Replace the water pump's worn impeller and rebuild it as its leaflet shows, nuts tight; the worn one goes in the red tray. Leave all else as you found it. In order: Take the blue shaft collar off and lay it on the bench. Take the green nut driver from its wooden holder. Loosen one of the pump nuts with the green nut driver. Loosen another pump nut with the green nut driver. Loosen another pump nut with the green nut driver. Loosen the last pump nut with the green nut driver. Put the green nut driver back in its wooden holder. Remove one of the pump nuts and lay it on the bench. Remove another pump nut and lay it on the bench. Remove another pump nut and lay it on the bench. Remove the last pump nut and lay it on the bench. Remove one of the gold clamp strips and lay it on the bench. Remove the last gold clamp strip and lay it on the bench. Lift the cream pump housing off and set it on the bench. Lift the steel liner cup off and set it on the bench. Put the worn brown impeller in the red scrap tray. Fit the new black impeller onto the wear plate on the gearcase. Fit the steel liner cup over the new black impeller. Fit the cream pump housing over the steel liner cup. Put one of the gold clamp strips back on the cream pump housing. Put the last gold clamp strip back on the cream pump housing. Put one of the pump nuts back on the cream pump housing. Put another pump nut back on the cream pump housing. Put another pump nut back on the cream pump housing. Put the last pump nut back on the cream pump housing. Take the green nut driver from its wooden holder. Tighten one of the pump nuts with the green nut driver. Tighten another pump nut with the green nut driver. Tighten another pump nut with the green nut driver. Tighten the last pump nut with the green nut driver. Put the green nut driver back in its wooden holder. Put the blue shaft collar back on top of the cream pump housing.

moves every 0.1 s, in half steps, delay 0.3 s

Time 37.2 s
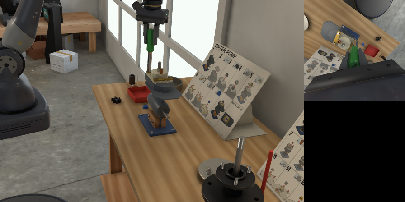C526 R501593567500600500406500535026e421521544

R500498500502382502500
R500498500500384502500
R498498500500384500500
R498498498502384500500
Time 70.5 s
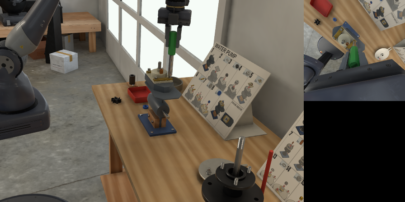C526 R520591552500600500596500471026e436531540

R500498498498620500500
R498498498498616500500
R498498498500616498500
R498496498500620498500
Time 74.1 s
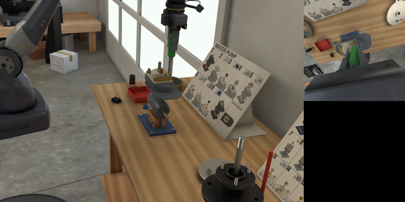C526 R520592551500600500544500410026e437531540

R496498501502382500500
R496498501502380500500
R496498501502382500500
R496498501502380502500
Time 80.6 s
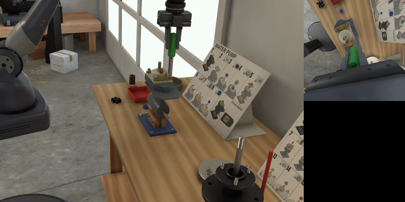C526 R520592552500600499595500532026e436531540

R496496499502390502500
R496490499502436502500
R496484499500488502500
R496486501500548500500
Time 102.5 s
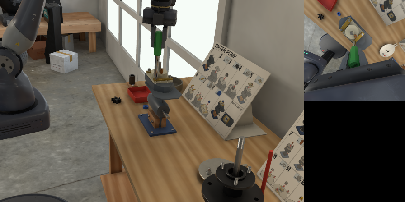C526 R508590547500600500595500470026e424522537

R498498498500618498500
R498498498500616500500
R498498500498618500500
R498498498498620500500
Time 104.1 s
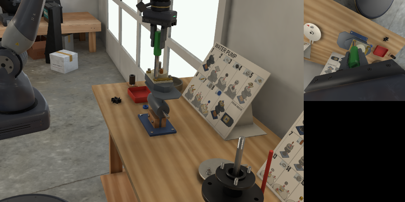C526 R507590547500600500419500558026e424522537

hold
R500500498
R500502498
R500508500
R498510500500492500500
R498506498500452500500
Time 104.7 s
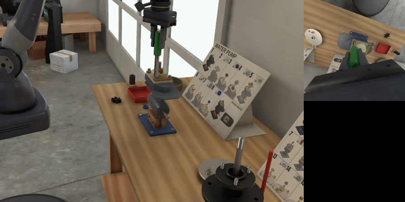C526 R507590547500600500422500562026e424522537

R498500498500408500500
R498500498500386500500
R500500498500380500500
R500498498500382500500
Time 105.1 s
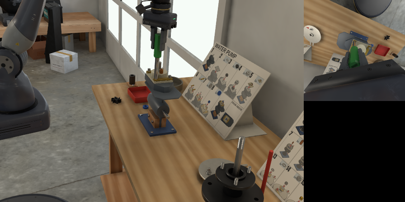C526 R508592547500600500413500550026e424522537

R500498498500382502500
R500498498500380500500
R498498498502380500500
R498498500502380500500
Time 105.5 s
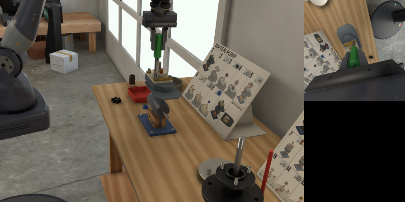C526 R508592547500600500406500466026e424522537

R500498500500380500500
R500498500500382500500
R498498500500384500500
R498498500500382500500
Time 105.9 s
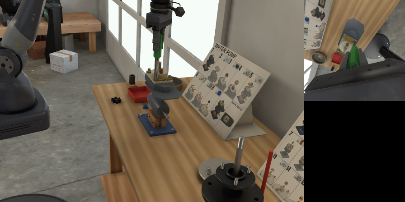C526 R508592547500600501467501406026e424522537

R498498500500380500500
R498498498502382500500
R498498498502380500500
R498498500500382500500
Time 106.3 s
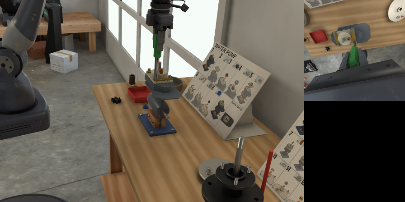C526 R508592547500600500552500415026e424522537

R498498500500380500500
R498498498500382500500
R498498498502382500500
R498498498502380500500
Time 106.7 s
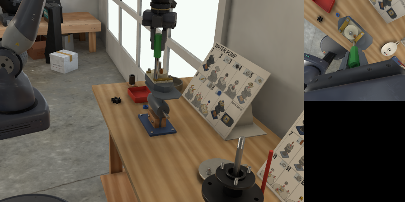C526 R508592547500600500599500487026e424522537

R498498498500380500500
R498498498500382500500
R498496498500392500500
R498490498500434500500
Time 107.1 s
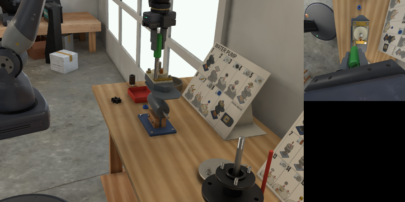C526 R507592547500600500573500568026e424522537

R498484498500484500500
R498484500500530500500
R496486501500560500500
R493488505500584500500
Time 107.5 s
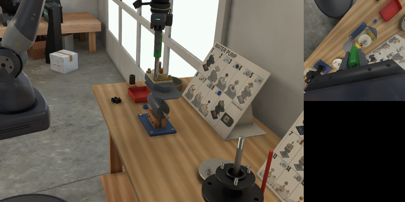C526 R507592547500600500510500599026e423522537

R491488507498604500500
R489490510498612500500
R488492514500614500500
R489492518500616500500
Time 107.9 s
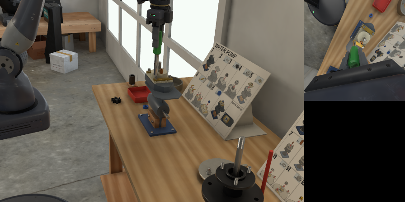C526 R507589548500600500548500588026e423522537

R491492520498614500500
R493492523498612500500
R496492525500614500500
R500492526500616498500
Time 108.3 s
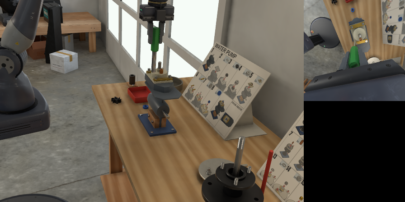C526 R505587551500600500597500522026e421521538

R504494528500614500500
R507496529500614500500
R510496529498614500500
R515496530498614500500
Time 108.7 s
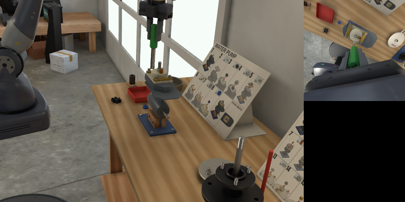C526 R504586556500600500581500442026e421521540

R516498528500616498500
R516502526500616498500
R516502524500614498500
R517504520500612500500
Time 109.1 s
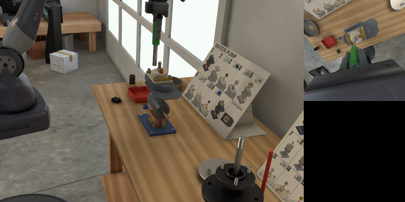C526 R506585562500600500520500402026e424523543

R517504516500614500500
R512508512500614500500
R510508511498616498500
R507508507498614498500
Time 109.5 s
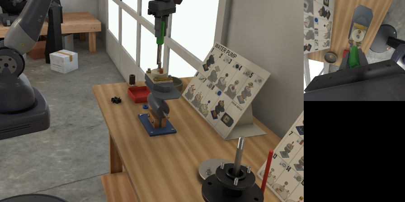C526 R511586568500600500431500428026e429526545

R505510503500612498500
R502510500500596498500
R500508500500574500500
R498502500500542500500
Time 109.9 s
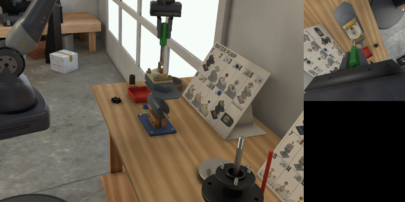C526 R513588571500600500400500504026e432529547

hold
hold
R500498498
R500500498500500500500
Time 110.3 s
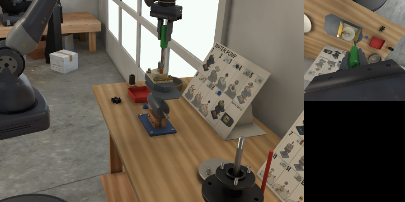C526 R514590571500600500417500556026e432529547

R498502500
R496506501
R496510501
R498510498500496500500
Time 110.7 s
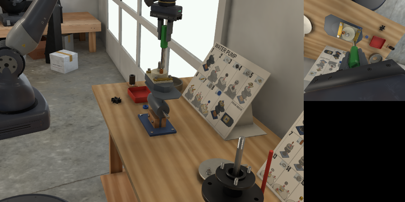C526 R514590571500600500418500557026e432529547

R500506498500478500500
R500502498500452500500
R498498498502422500500
R500498498502396500500
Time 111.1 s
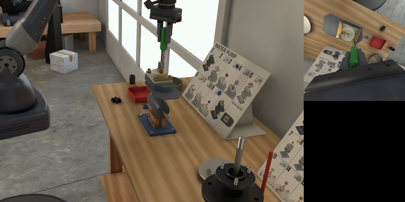C526 R514593572500600500416500554026e432529547

R500498498502386500500
R500498500500382500500
R500498500500384500500
R500498500502384500500
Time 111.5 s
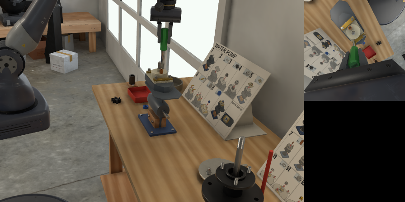C526 R514593571500600500400500494026e432529547

R500498498502384500500
R498498500502382500500
R498498500502384500500
R498498500502386500500
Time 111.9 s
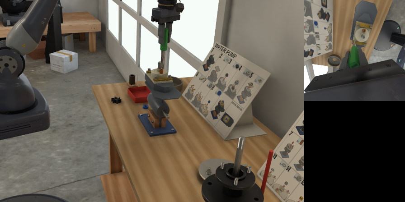C526 R514593571500600500440500420026e433530547

R498498500502382500500
R498498500502384500500
R498498500502384500500
R498498500502382502500
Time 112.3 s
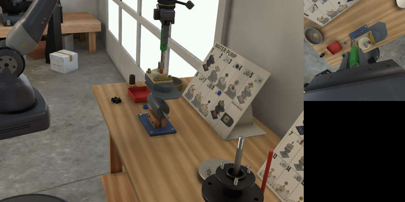C526 R514593572500600500522500402026e433530547

R498498500502384502500
R498498500502384500500
R498498500502384500500
R498498500502384500500
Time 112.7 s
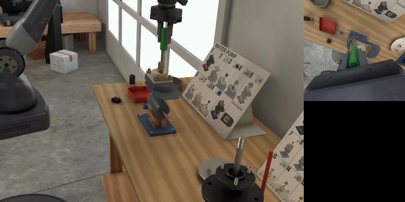C526 R514593572500600500589500454026e433530548

R498498498502382500500
R498498498502384500500
R498498498502384502500
R498498498502384502500
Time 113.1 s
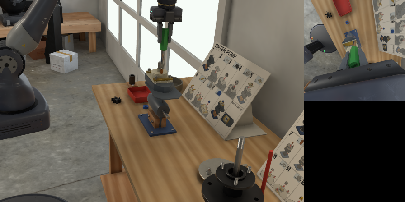C526 R514593572500600499592500538026e433530548

R498498498502384500500
R498496498502394500500
R498490498502434500500
R498484498500490500500
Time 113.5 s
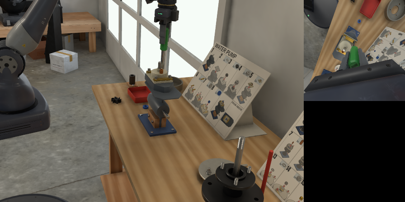C526 R514593572500600500540500592026e433530548

R498484500500550500500
R498492500500596500500
R500498498500614500500
R500498498498616500500
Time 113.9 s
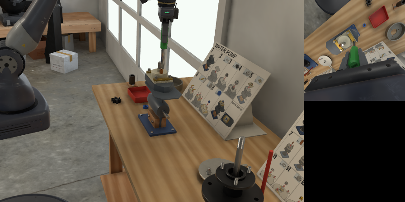C526 R514591572500600500499500600026e432529547

R498498500498616500500
R498498500498618498500
R498498498500616498500
R500498498500620500500
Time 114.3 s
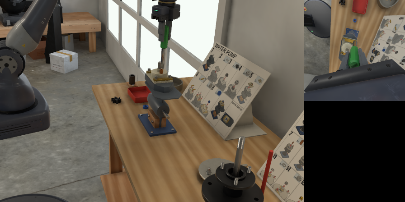C526 R514591572500600500574500567026e433529547

R500498498500620500500
R500498498498616500500
R498496498498618500500
R498498498500616500500
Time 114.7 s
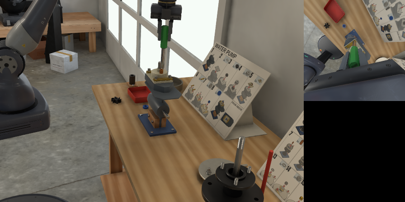C526 R514591572500600500599500486026e432529547

R498498498500620498500
R498498498498620498500
R498498498498618500500
R500498498500618500500
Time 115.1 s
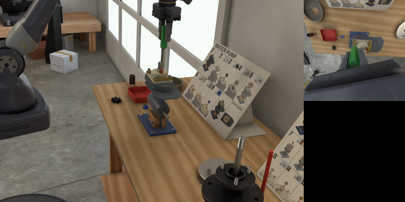C526 R514591572500600500552500415026e433530547

R500498498500616498500
R498498498500618498500
R496498499500618500500
R498496498500618500500
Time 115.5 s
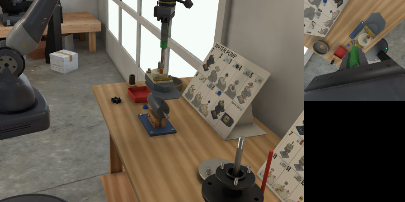C526 R514591572500600500478500402026e433530547

R498496498498618498500
R498498498498618498500
R498498498500620500500
R498498498500610500500
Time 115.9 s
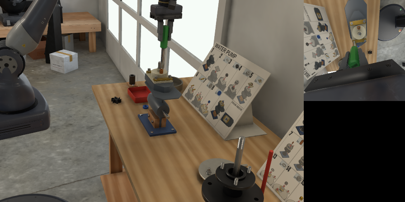C526 R514591572500600500407500464026e433529547

R498498498500568500500
R498498498500526498500
R498498498
R498498500500500500500
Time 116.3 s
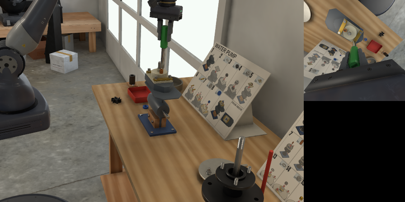C526 R514591571500600500410500544026e432529547

hold
R498498498
hold
R498500498
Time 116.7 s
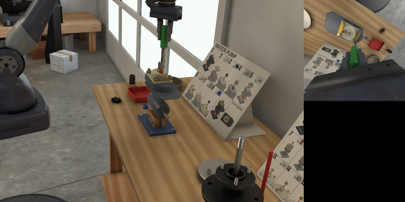C526 R514591572500600500413500548026e432529547

R498502498
R498506498
R498510498500492500500
R498506498500452500500
R500500500500408500500
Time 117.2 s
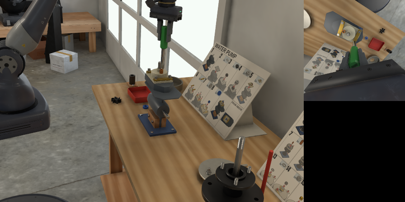C526 R514591572500600500412500548026e432529547

R500498500500384502500
R500498498502380502500
R498498498502384500500
R498498498502384500500
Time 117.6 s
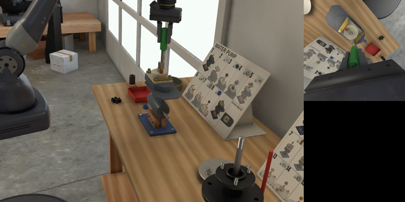C526 R514593572500600500401500515026e432529547

R498498500502382500500
R500498500502382502500
R498498500502380500500
R498498500502382500500
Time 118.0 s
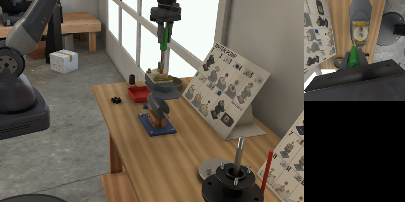C526 R514593572500600500426500433026e432529547

R498498500502382500500
R498498500502380502500
R498498500502380502500
R498498500502380500500
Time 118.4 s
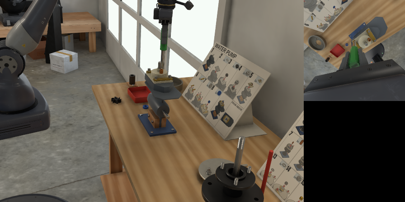C526 R514593572500600500504500400026e432529547

R498498500502380500500
R498498498502380500500
R498498498502382502500
R498498498502382500500
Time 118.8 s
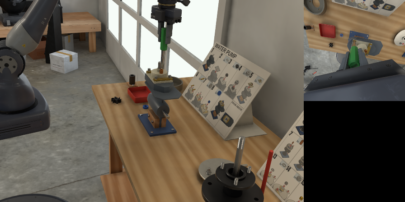C526 R514593572500600500580500440026e433530548

R498498498502382500500
R498498498502382500500
R498498498502382500500
R498498498502382500500
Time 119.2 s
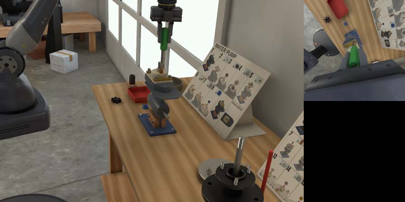C526 R514593572500600500597500525026e433529547

R498498500500382500500
R498496500500390500500
R498490498502434500500
R498482498502490500500
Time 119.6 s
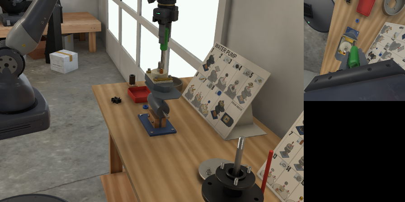C526 R514593572500600500542500591026e432529547

R498484498500550500500
R498494500500594500500
R500498500500612500500
R500498498498616500500
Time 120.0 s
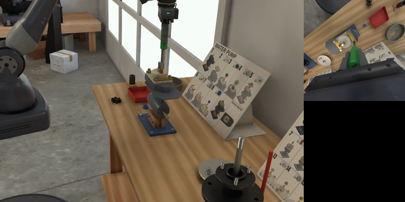C526 R514591572500600500495500600026e432529547

R498498498498618500500
R498498500498618500500
R498496498500618498500
R500498498500618498500
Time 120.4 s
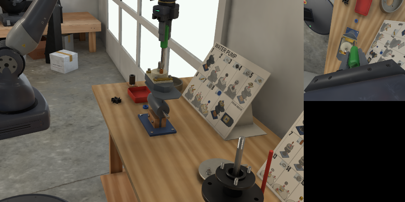C526 R514590572500600500566500575026e432529547

R498498498500618500500
R500498498498618500500
R500498498498618500500
R498498500500618500500
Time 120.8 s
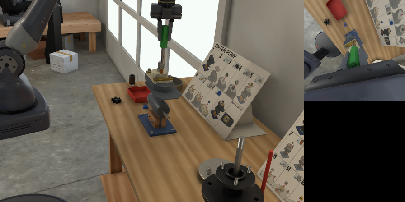C526 R514590572500600500600500508026e432529547

R498498498500618500500
R498498498500618498500
R498498498498616498500
R498496498498618500500
